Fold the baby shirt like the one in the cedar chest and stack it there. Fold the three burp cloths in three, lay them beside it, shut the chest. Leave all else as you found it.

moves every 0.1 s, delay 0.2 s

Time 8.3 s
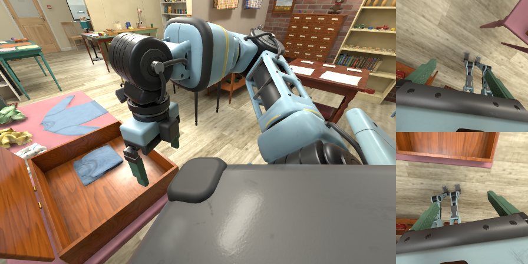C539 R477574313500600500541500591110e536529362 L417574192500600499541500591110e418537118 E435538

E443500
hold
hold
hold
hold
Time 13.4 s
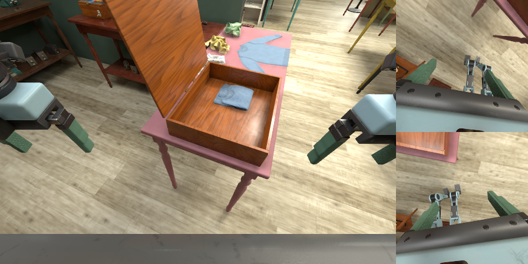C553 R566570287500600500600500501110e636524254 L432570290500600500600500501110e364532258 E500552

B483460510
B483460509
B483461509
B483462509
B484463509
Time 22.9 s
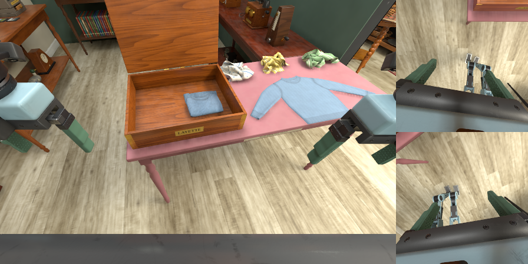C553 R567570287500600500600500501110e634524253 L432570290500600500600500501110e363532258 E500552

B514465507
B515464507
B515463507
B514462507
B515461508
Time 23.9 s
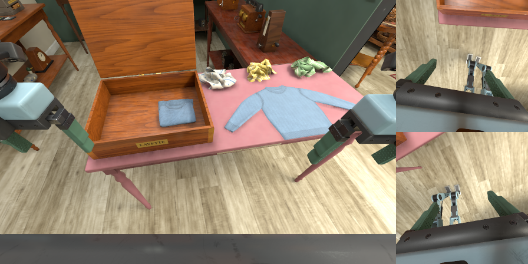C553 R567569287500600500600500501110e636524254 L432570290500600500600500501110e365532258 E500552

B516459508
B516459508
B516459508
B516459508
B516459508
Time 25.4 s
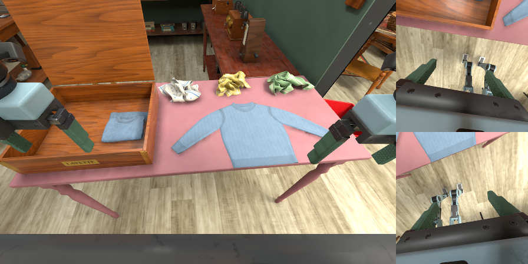C553 R566570287500600500600500501110e636524254 L432570290500600500600500501110e364532258 E500552

B515463507
B514464507
B514465507
B513465507
B513466507
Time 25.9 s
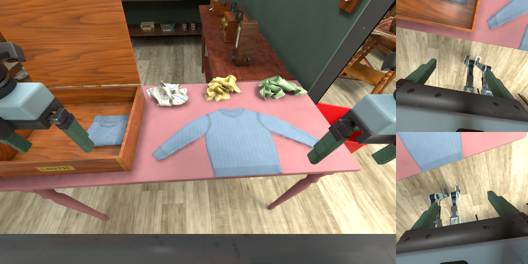C553 R566570287500600500600500501110e636524254 L432570290500600500600500501110e364532258 E500552

B513467506
B512468506
B512469506
B511471506
B511472505
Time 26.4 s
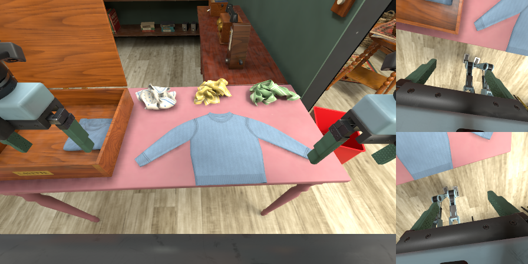C553 R566570287500600500600500501110e634524253 L432570290500600500600500501110e363532258 E500552

B511473505
B510474505
B509475505
B509477504
B509478504
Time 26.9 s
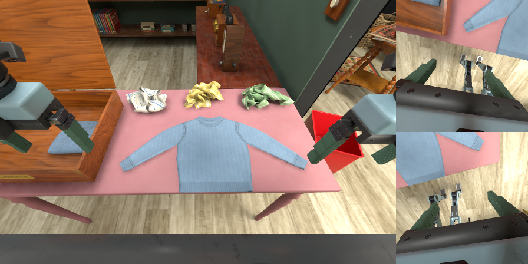C553 R566570287500600500600500501110e635524253 L432570290500600500600500501110e363532258 E500552

B508479504
B507481504
B507482503
B506484503
B506485503
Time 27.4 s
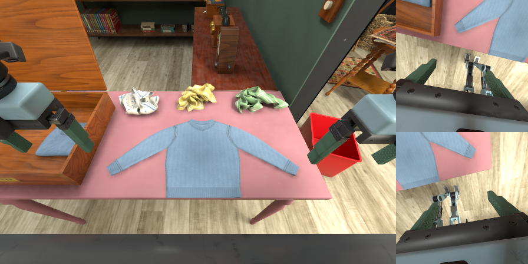C553 R566570287500600500600500501110e635524254 L432570290499600500600501501110e363532258 E500552

B505487503
B505488502
B504490502
B503491502
B502493501
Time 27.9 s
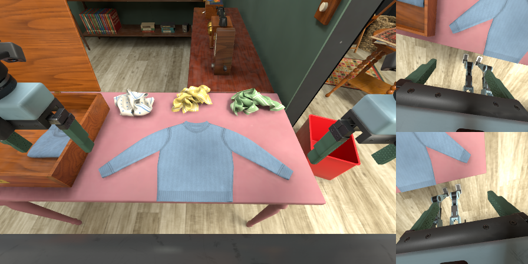C553 R566570287500600500600500501110e636524254 L432570290500600500600500501110e364532258 E500552

B502494501
B502496501
hold
hold
hold
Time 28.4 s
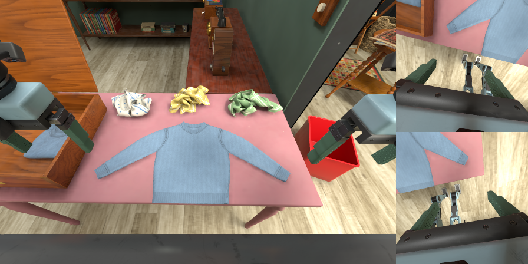C553 R566570287500600500600500501110e636524254 L432570290499600500600501501110e364532258 E500552

hold
hold
R495501508500504500460 L504500507500504500460
R490501516500509500460 L508501514500509500460
R487501520500511500460 L510502518500511500460
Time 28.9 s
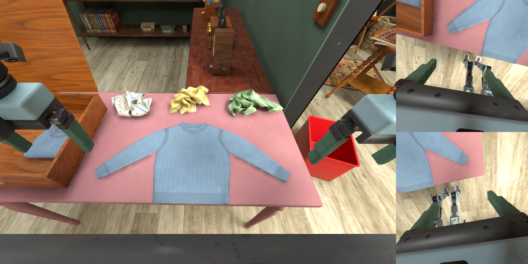C553 R566570288500600500600500499102e635524256 L432570291500600500600500499110e365532259 E500552

R487502520500512500460 L511503518500512500460
R487504520500512500467 L511503517500512500460
R486505521500512500500 L511504518500512500471
R486506521500513500500e486493517 L510506519500513500500
R486507521500513500500e486493516 L510507519501513500500
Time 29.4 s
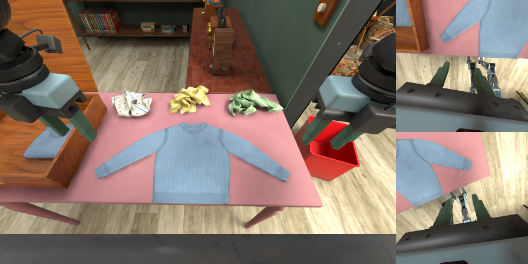C553 R559571298500600500598500479040e630521264 L437571300499600499598500480047e370532266 E500552

R486507522500513500500 L511508519501513500500
R486509522500514501500 L511509519500514500500
R486510522500514501500 L511510520500514500500
R486511522500514500500 L511511520501514500500
R485513522501514500500 L511512520501514500500
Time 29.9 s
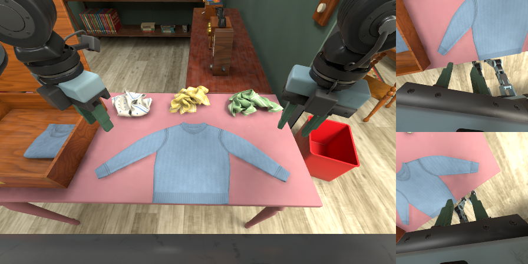C553 R551576311500600500588500453040e619519275 L443576312499600499588500453040e377534276 E500552

R486514521501515500500 L510514519500514499500e512502511
R486514521500515500500 L510515520500515500500e512503511
R487515521500515500500 L510515520501515500500
R487517521500515500500e481503515 L510516519501515500500
R487517520500514500500 L509516519500514500500
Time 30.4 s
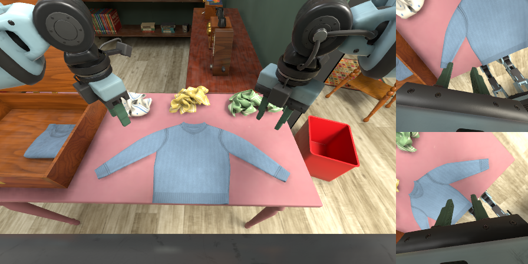C553 R544583321500600500574500433040e612520283 L448583322499600500574500433040e383536281 E500552

R487517520500514501500 L509517519500514500500
R488518520500515501500 L509518518501515500500
R488518519500515500500 L509518518501515500500
R488518518501514500500 L508519518500514500500
R489518518501514500500 L507519517500514500500
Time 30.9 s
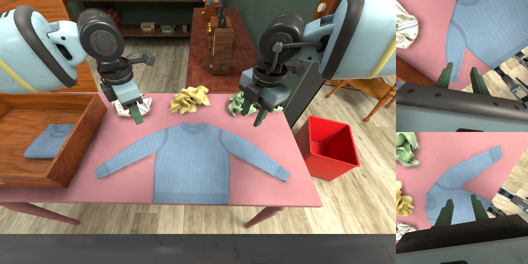C553 R536593333500600499550499413040e600524292 L453593333499600500550500414040e391542288 E500552

R490519518500514500500 L507519517501514499500
R490521517500513500500 L507520517501513499500
R490523516500512500500 L507523515500512500500
R490526515500512500500 L507526515501512500500
R491528514500512500500e482513508 L506528514501512500500e513510506
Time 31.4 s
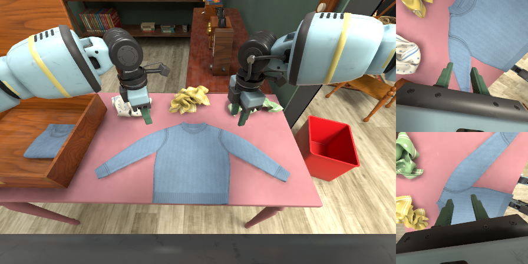C553 R531604342500600500527500404040e590531297 L457604342500600500527500404040e399548293 E500552

R492530513500512500500 L505530513501512500500
R493530512501511500500 L504530513500511500500
R493530512501511500500 L505530512500511500500
R494527511500510500500 L504527511501510500500
R496516506 L502517506501506500500
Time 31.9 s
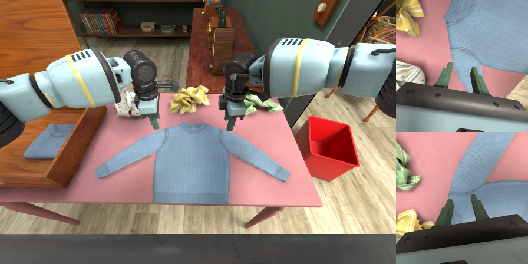C553 R526620349500600500505500400040e581540301 L460620349500600500505500400040e406555295 E500552

hold
hold
L500499500
R500501500 L500501501
R501505501 L501505501
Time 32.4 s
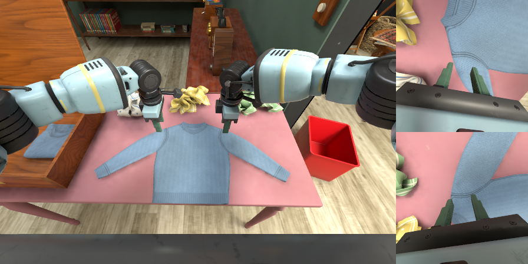C553 R525624351500600500501500400040e578543302 L460624350500600500500500400040e408557296 E500552

R501510501 L501509501
R501513502 L501513501
R501514502501501500500 L501514501
R502515502 L502514501
R502515502500500501500 L502514501
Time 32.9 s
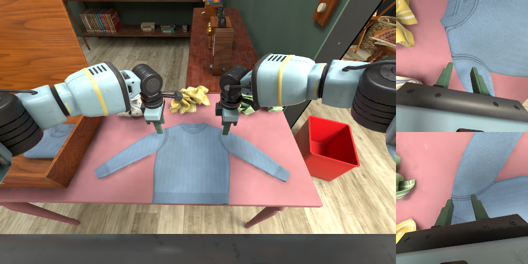C553 R526629351500600500500500400040e578546302 L461629351500600500500500400040e409560296 E500552

R502514501 L502514501
R501511502 L501512502e505502501
hold
R500502500 L500502500
hold
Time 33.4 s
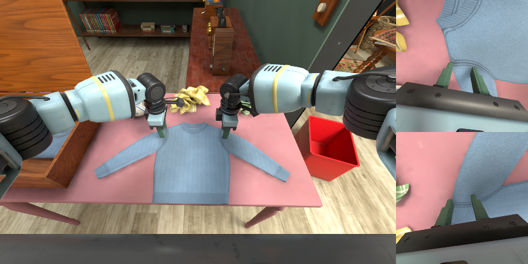C553 R526636352500600500500500400040e577550302 L462636352500600500500500400040e411562296 E500552

hold
R501501501 L500501500
R500502501 L500502500
R500502500
hold
hold
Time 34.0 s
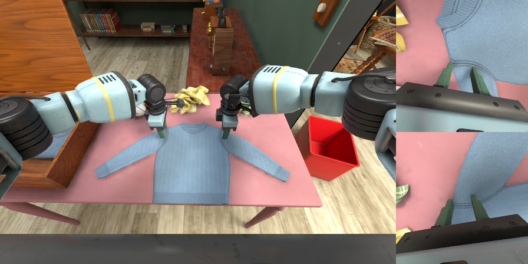C553 R526636352500600500500500400040e577550302 L462636352500600500500500400040e412563296 E500552

R500501500 L500501500
R500502500 L500502500
hold
hold
hold
R500502500 L500502500
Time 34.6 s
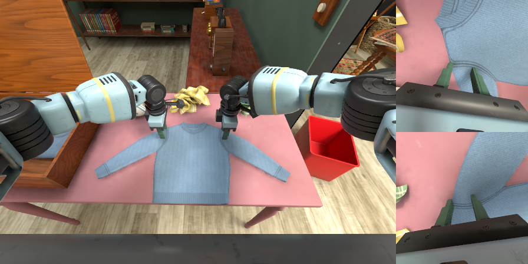C553 R527637352500600500500500400040e577551302 L462637352500600500500500400040e412563296 E500552

R500503500 L500503500
hold
hold
L500502500
L500503500
hold
L500503500
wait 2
R500503500500500500494 L500503500500500500493
hold
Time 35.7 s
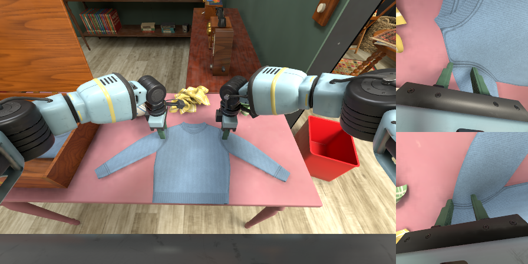C553 R527637352500600500500500400040e576551302 L462637352500600500500500400040e412563296 E500552

hold
hold
R500502500501500500495 L500503501500500500496
hold
hold
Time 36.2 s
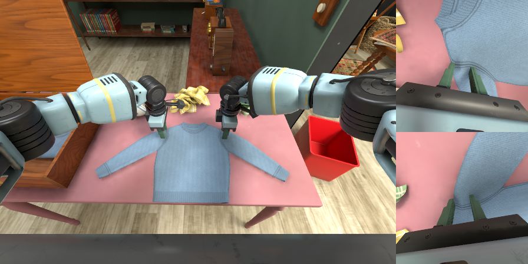C553 R527637352500600500500500400029e577551302 L462637352500600500500500400029e412563296 E500552

hold
R500503501500500500495 L500503501500500500494
hold
hold
L499503500
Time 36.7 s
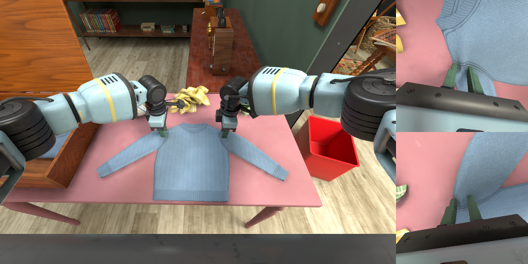C553 R526637352499600501500501400024e577551302 L462637352500600500500500400024e413563297 E500552

R500503500500500500495 L499503500501499500495
hold
L499503501500500500500
hold
R501503501500500500494 L500503501500500500495
hold
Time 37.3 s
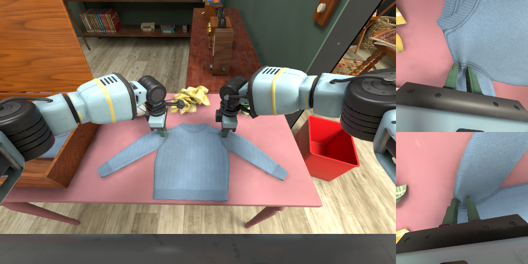C553 R526637352499600500500500400019e576551302 L462637352500600500501500400019e412563296 E500552

hold
hold
R500503500500500500496 L499503500500500500496
hold
hold
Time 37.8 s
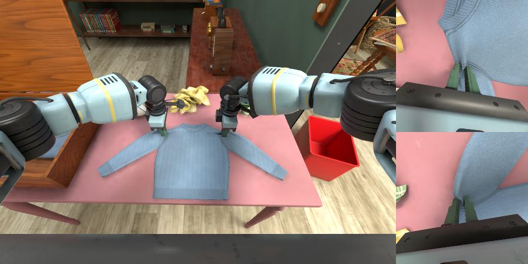C553 R526637352499600500500500400009e576551302 L462637352500600500501500400010e412563296 E500552

hold
R501503501500500500497 L499503501500500500497
L499503501500500500497
R500503500500500499503
hold
R500503500500500500495 L499503500500500500495
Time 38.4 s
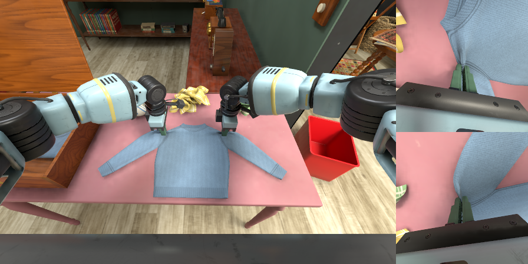C553 R526637352499600500500500400005e576551302 L462637352500600500501500400005e412563296 E500552

hold
hold
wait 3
R501495500 L500496500
R501487500 L499488500
R500478501 L499478501
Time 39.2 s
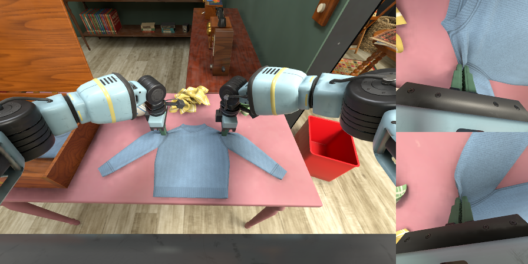C553 R526636352500600500500500400003e577550302 L462637352500600500501500400003e412563296 E500552

R500475500 L500475500
R500483500 L500483500
hold
R500501500
hold
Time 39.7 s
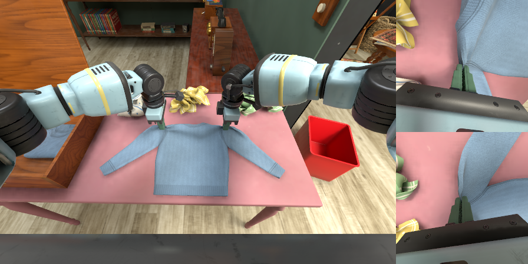C553 R527627352500600500500500400003e579545302 L462628352500600500501500400003e410559296 E500552

hold
hold
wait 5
R500492500 L500492500
R500485500 L500485500
R500480500e501487500 L499480500
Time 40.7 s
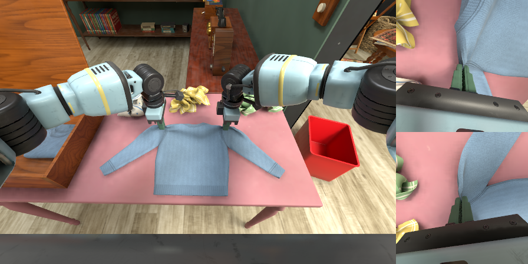C553 R527627352500600500500500400003e579545302 L462628352500600500501500400003e410559296 E500552

R501481500e502486499 L500481499
R501480501 L500479500
R500480501 L500479501
R500478501 L500478501e499486501
R500478501 L500478501
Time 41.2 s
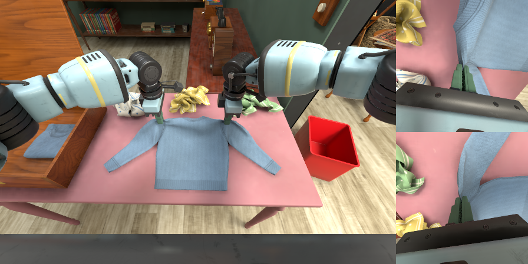C553 R527618352499600500500500400003e580539301 L462618352500600500501500400003e409555297 E500552

R500477501 L500477501
R500476501 L499477502
R500476502 L500476502
R500476502 L500476502500500501500
R500476502 L500476502
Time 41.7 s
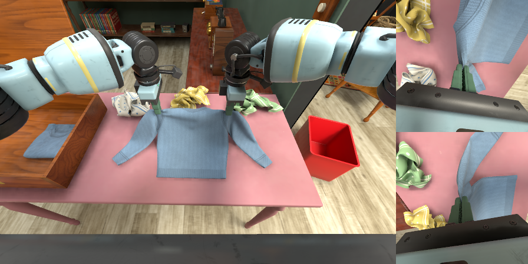C553 R527606353499600500500500400003e581533300 L462606353500600500501500400003e408548297 E500552

R501476502 L500476502
R500477502 L500476502
R500476502 L500476503e503485500
R500476502 L500476503
R500477503 L500476504
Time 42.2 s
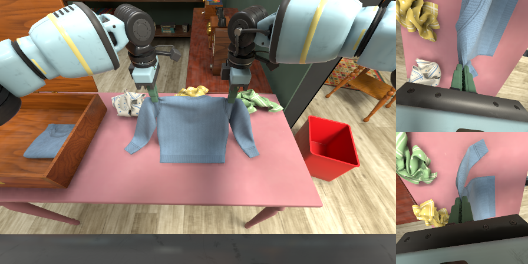C553 R527592354499600500500500400003e581527299 L462593354500600500501500400003e410542297 E500552

R500477504 L500477505
R500477505e494489498 L500477505
R500478506e492488498 L500478505
R500479507 L500478506
R500480507500499499500 L499480506
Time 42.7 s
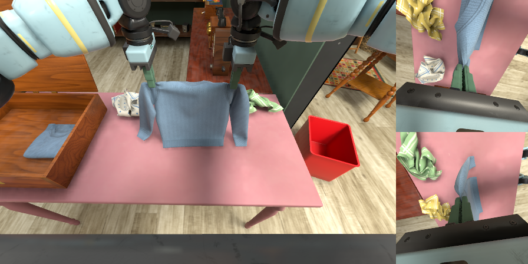C553 R527579356499600500500500400003e578521298 L462579356500600500501500400003e414534298 E500552

R501479507 L500479507
R500480506 L500480507
R500481506 L500481506
R500483507 L500482506
R500485506 L500485506
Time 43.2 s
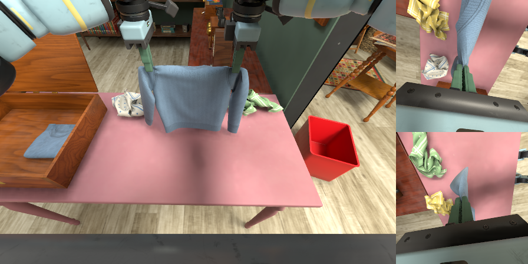C553 R527569359500600500500500400003e573518298 L462569359500600500501500400003e418530298 E500552

R501491504 L500490504
R500497501
R500500500
hold
hold
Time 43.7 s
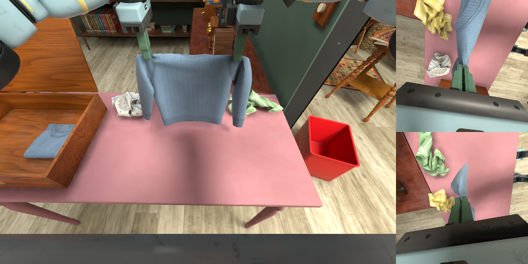C553 R527562362500600500500500400003e569517298 L461562362500600500501500400003e422526299 E500552

hold
hold
hold
hold
hold
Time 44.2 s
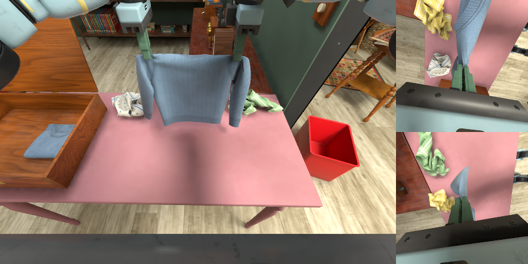C553 R526562362500600500500500400003e569517298 L461562362500600500501500400003e422526298 E500552

hold
hold
hold
hold
hold
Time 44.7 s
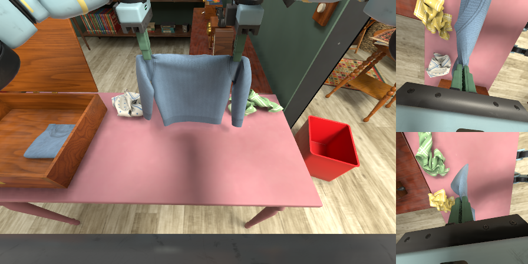C553 R526562362500600500500500400003e569517298 L461562362500600500501500400003e422526298 E500552

hold
hold
hold
hold
hold
